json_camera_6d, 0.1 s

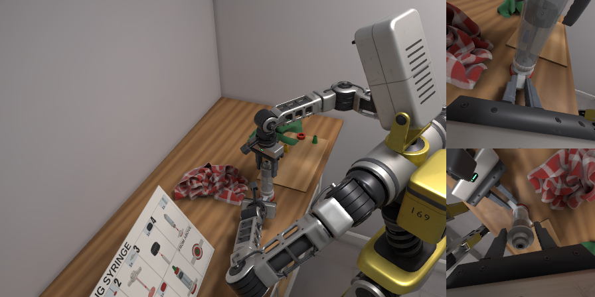R 153 75 1340, 8 78 62, -70 -40 59, 56. L 148 191 1374, 28 -11 95, 96 12 -27, 17. Base. Camera 1036, -8 -78 -62
{"right": {"position": [0.153, 0.075, 1.340], "rotation": [-0.709, 0.483, -0.514, -0.700, -0.397, 0.593], "gripper": 0.056}, "left": {"position": [0.148, 0.191, 1.374], "rotation": [0.089, -0.986, -0.138, 0.955, 0.124, -0.270], "gripper": 0.017}, "base": [0.000, 0.000, 0.000]}

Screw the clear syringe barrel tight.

{"right": {"position": [0.153, 0.075, 1.340], "rotation": [-0.305, 0.614, -0.728, -0.949, -0.131, 0.288], "gripper": 0.056}, "left": {"position": [0.148, 0.191, 1.374], "rotation": [0.089, -0.987, -0.133, 0.954, 0.123, -0.273], "gripper": 0.000}, "base": [0.000, 0.000, 0.000]}
